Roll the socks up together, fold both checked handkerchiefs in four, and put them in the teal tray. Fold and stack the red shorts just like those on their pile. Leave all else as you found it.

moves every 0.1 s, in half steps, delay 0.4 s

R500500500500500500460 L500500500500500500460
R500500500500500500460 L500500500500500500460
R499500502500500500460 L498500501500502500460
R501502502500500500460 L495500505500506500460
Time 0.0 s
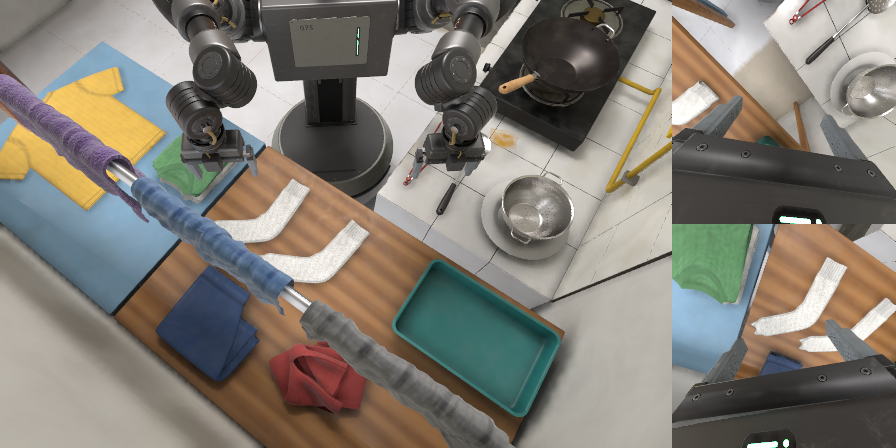C568 R439694358500600500600500506110e428635421 L559704363500600500600500506110e572638427

R502504507500498500463e489492509 L489500509500510500460
R506508510e482490512 L484502514500518500500
R506508514500496500500e476490512 L476504520500524500500
R508510517500496500500e472492511 L470504525500530500500e507484519
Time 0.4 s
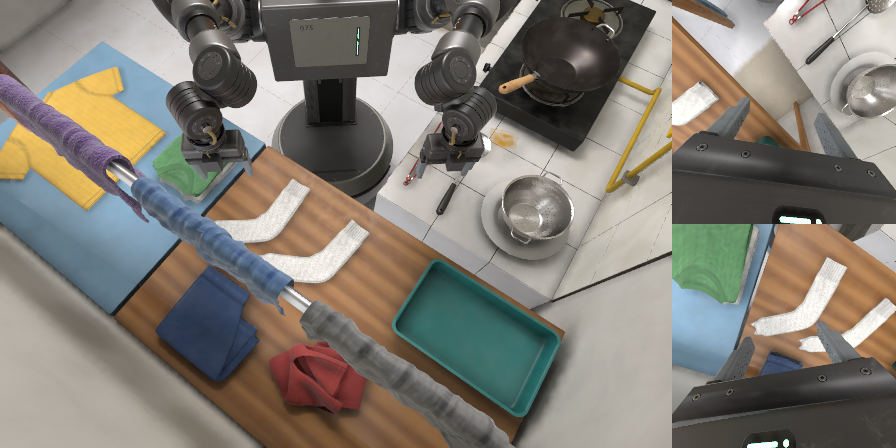C568 R439694358500600500600500506073e428635421 L558704364500600500600500504076e572638427

R509514519500494500500e472492511 L466504526500534500500
R511516520500494500500e472492511 L465504528500536500500
R511514520500494500500e473494513 L463504527500536500500
R511514520500494500500e476496510 L465506528500536500500
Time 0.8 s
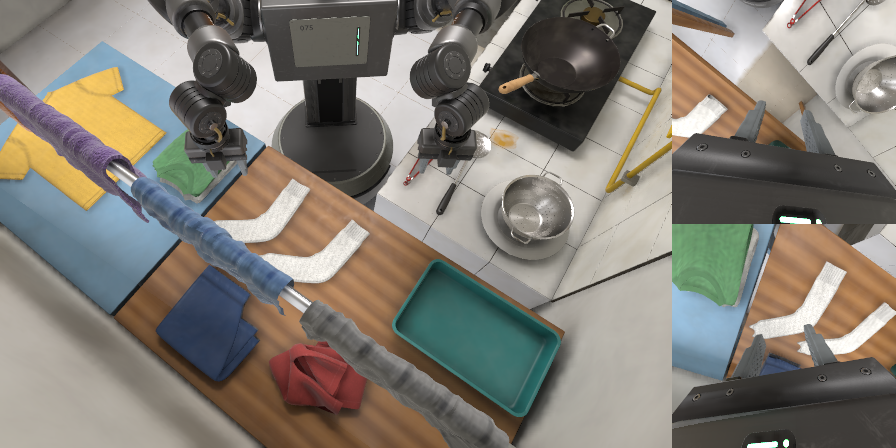C568 R440695360500600500600500508050e425634422 L555704366500600500600500492050e573636428

R511514520500494500500e477498508 L465506528499536502500
R511514520500494500500 L465504529499536502500
R511514520501494498500 L465504529500536500500
R511514520501494498500 L465506529500536500500
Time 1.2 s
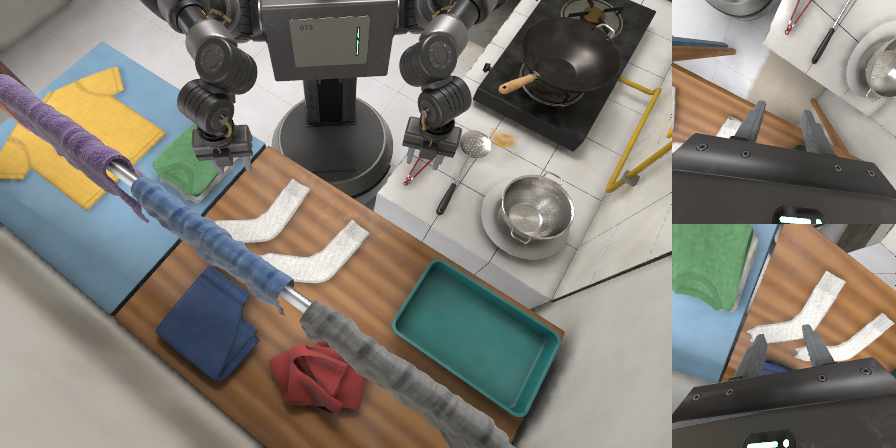C568 R442699364500600500599500512050e419632425 L547705372501600500594499465050e574633432

R509516519500496500500 L463506527502536501500
R509516519500494500500 L463504527502536501500
R511516520500494500500 L463504527500536500500
R511514520500494500500 L465506529500536500500
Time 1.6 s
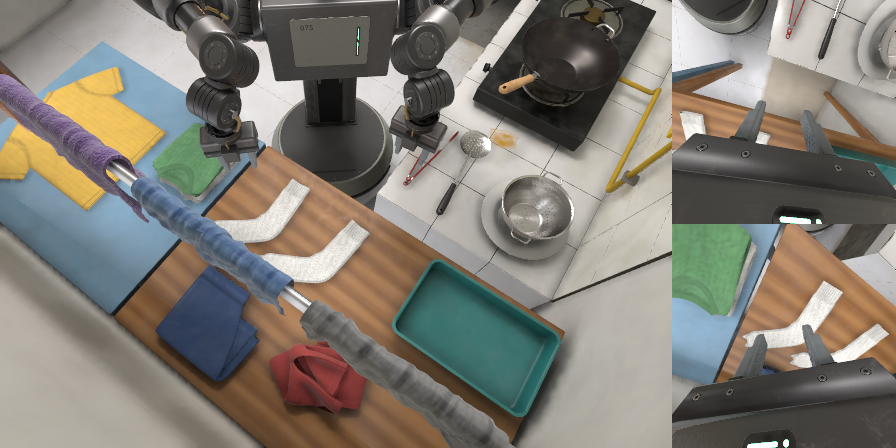C568 R445702368500600500599500516050e414632425 L540706378500600500583500444050e574631434

R510514522500494500500 L463506529500538500500
R511514520 L465506528500536500500e488490511
R511516520500496500500 L463504527500536500500
R509514519500494500500 L465504529500536500500
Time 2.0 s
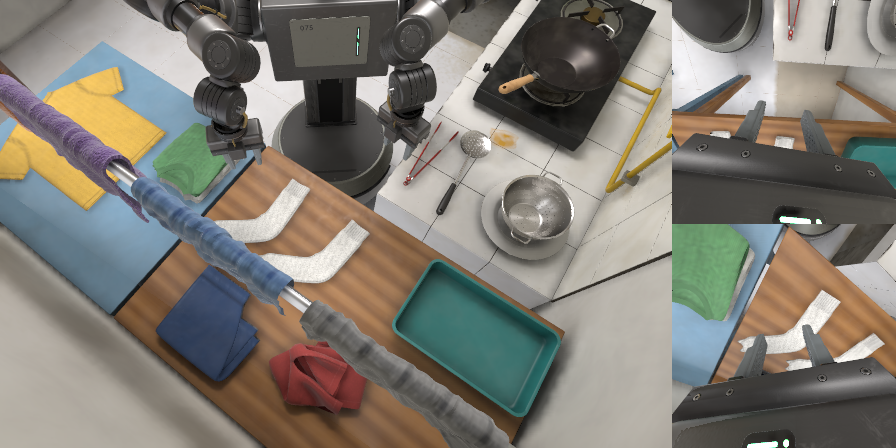C568 R447705372500600500598500520050e411633426 L533707383500600500566500425050e573630436

R511514520500494500500 L465504529500536500500
R511514520501494498500 L465506528501536502500
R511516520500494500500 L465506528502536501500
R509516519500494500500 L465506528500536500500
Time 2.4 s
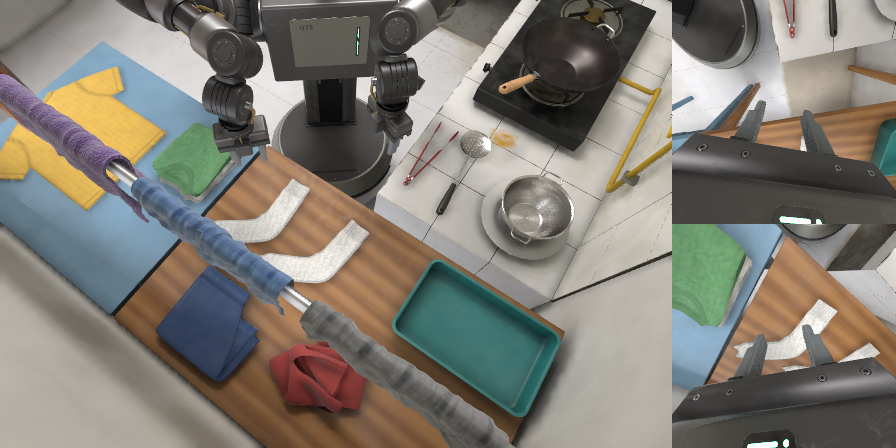C568 R449708376500600500597500523050e408633426 L526709389501600500546500411050e571628437

R510516522500494500500 L463506529500536500500
R510514522500494500500 L465504528500536500500
R511514520500494500500 L465506528500536500500e481492509
R509516519 L463506527500536500500
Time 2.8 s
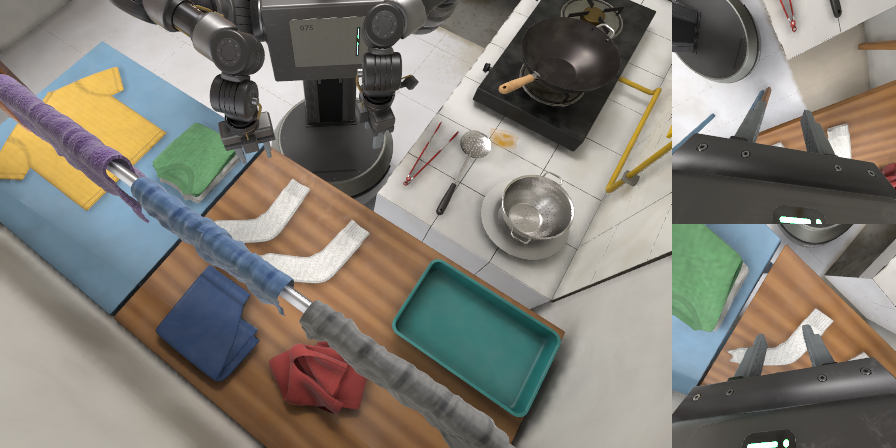C568 R451711379500600500596500527050e406634425 L519710394500600500522500403050e568627438

R509514519501496498500 L465504528500536500500
R510514517500494500500 L465504528500534500500
R510514517500494500500 L468504526501532502500
R510512515e501498502 L473504521501528502500
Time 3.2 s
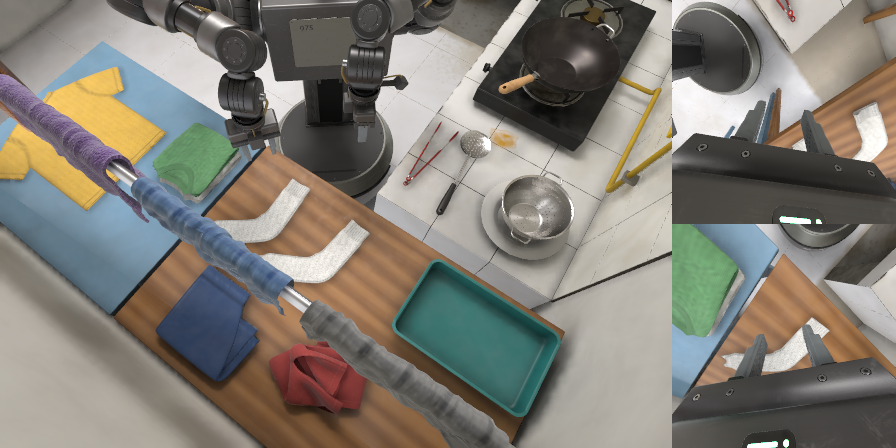C568 R453714383500600500595500531050e405635425 L512711400500600500498500400050e564626439

R507508512500496500500 L481504515500522500500
R504504507 L487502511500514500500
L492500506
L498500501500502500500
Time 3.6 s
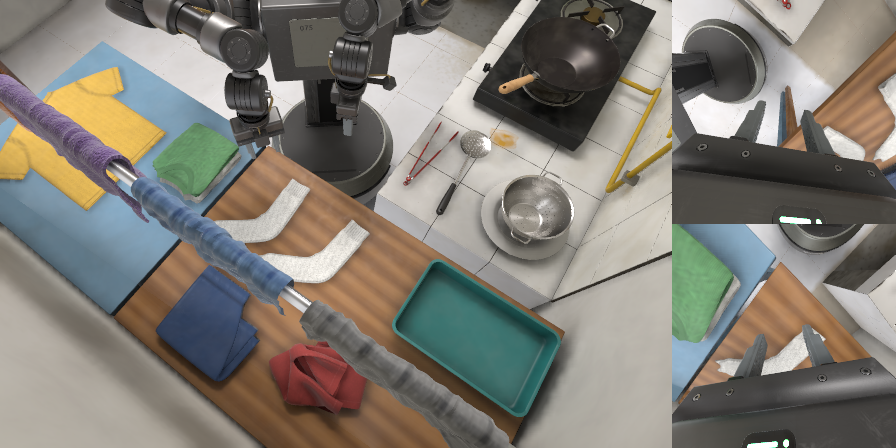C568 R455717387500600500594500534050e404636425 L506712405500600500476500403050e561626440

hold
L500500500
hold
hold
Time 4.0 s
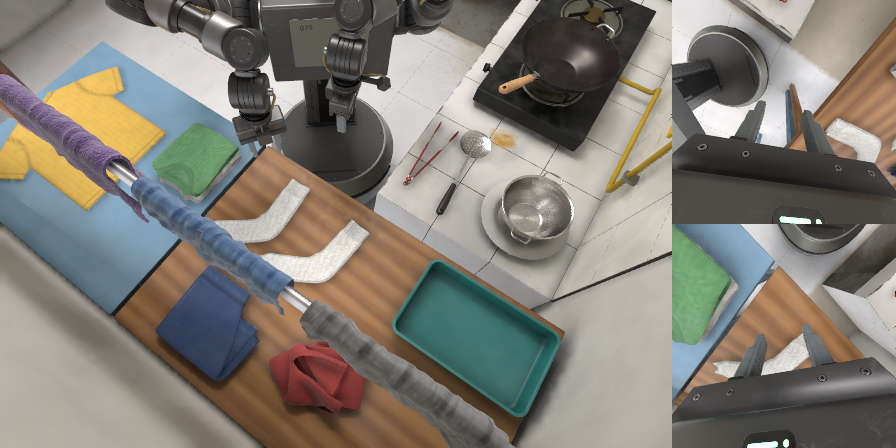C568 R455717388500600500594500535050e404635425 L504712406500600500470500405050e560625440

B502500500
B511500500
B524500500
B532500500
B528500500
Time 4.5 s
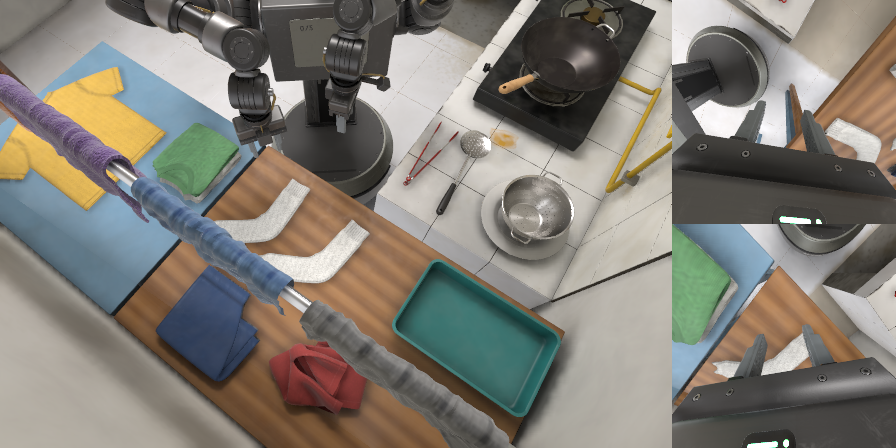C568 R455717387500600500594500535050e404635425 L504712406500600500470500405050e560625440

B516500499
B510500491
B516500475
R498500501 L498500499 B529499457
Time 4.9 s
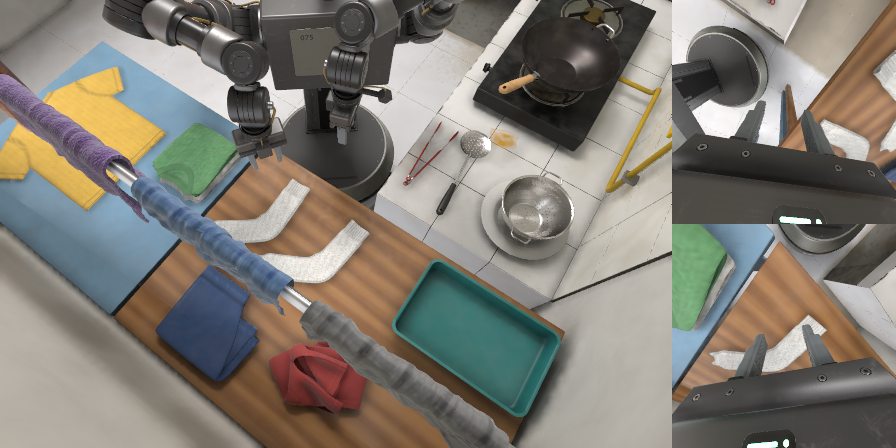C568 R456718375500600500594500535050e405635414 L505713394500600501470501405050e561625429

B540498444
B545498439
R498500501 L498500501500502500500 B544498440
B536498449
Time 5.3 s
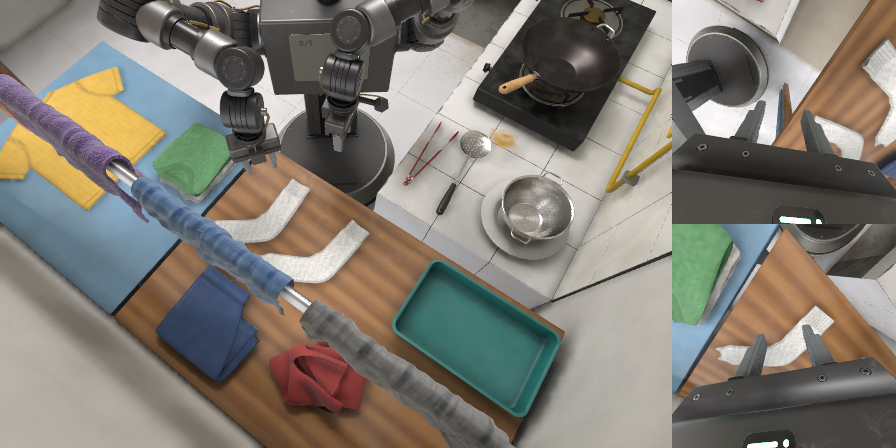C568 R448716373499600499596501528050e400635412 L499711388500600499463499407050e556625417

B526499462
B514499481
R504498501500500500500
L505496504500498500500
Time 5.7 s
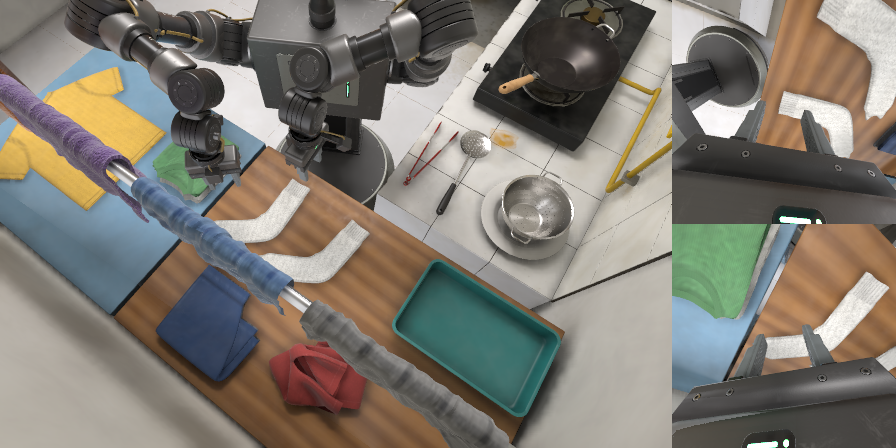C568 R427717363500600500599500511050e386635412 L479712369500600500447500415050e541625389

hold
hold
R499502498
hold
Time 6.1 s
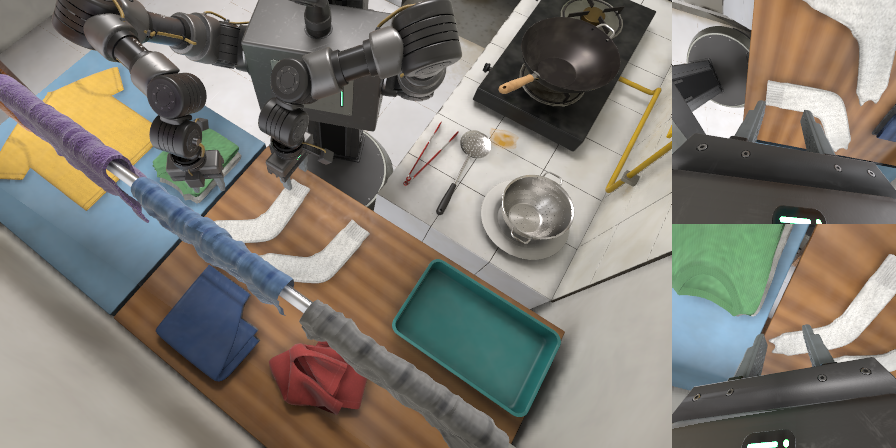C568 R422717362500600500600500508050e383636412 L475712366500600500444500417050e537625384

hold
hold
L500500500
hold
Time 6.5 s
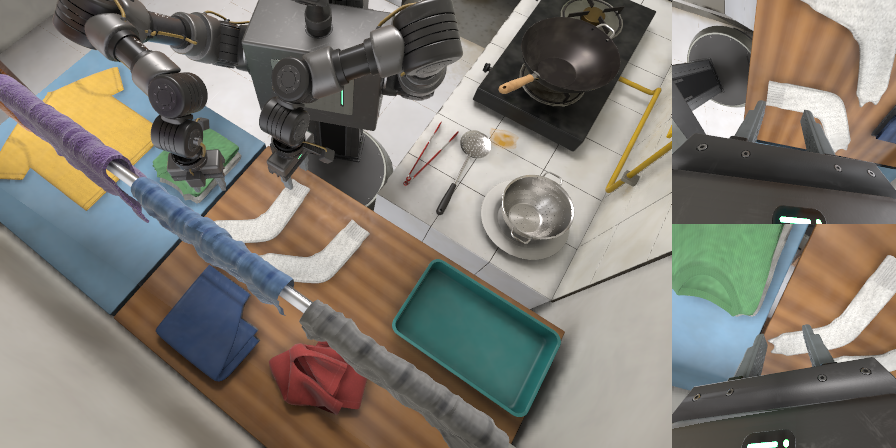C568 R423717362500600500600500508050e384636412 L475712366500600500445500417050e538625384

R500500500500500500492 L500500500500500500492
hold
R501502498 L500502500
R502506492 L498510501
R504512485 L495518503
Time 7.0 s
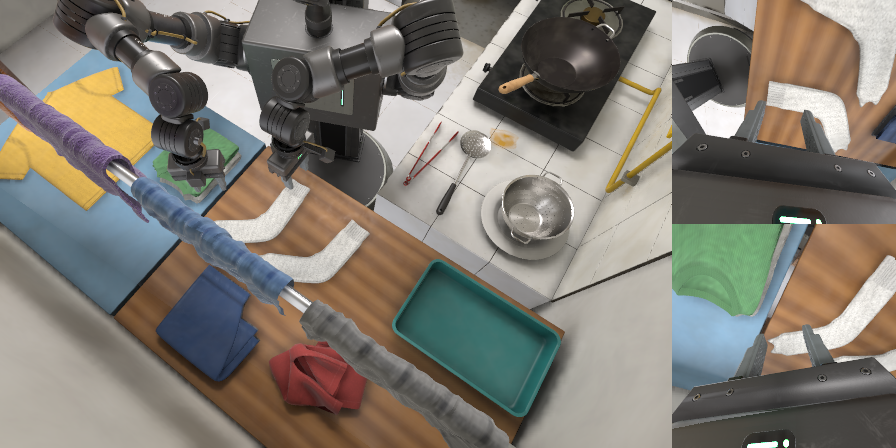C568 R423717362500600500600500508050e384636412 L475712366500600500445500417050e538625384

R506520473 L493528504
R507530462500502500500 L490536506
R509536453 L488546507
R512540449500502500500 L485554508
